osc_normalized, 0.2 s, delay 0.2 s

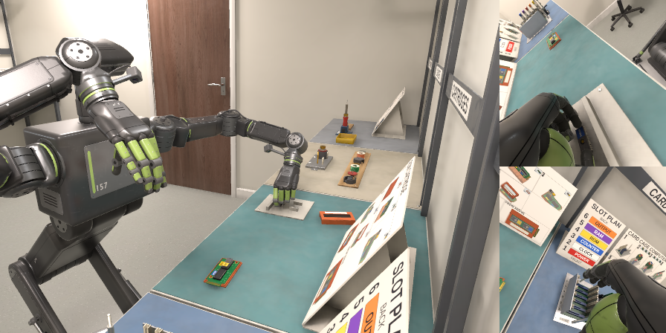R 401 -167 308, 0 0 -100, 100 0 0, 96, tips 15 -12 123, 21 106 124, 4 106 125, -13 107 122, -28 104 102. L 378 443 8, -1 2 -100, -16 99 2, 19, tips 17 -22 107, 17 -70 108, 6 -43 74, -10 -40 66, -21 -39 60. Base. Camera 908 -569 538, -52 79 -33, 84 55 1

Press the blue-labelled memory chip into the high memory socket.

[0.000, 0.000, 0.000, 0.000, 0.000, 0.000, -1.00, 0.000, 0.000, 0.000, 0.000, 0.000, 0.000, 0.000, 0.000, 0.000, 0.000, 0.000, 0.000, 0.000, 0.000, 0.000, 0.000, 0.000, 0.000, 0.000, 0.000, 0.000, 0.90, 0.005, -0.038, -0.005, 0.005, 0.032, -0.011, 0.000, 0.000, -0.019, 0.000, 0.000, -0.017, 0.005, 0.000, -0.017, 0.000, 0.000, 0.000]
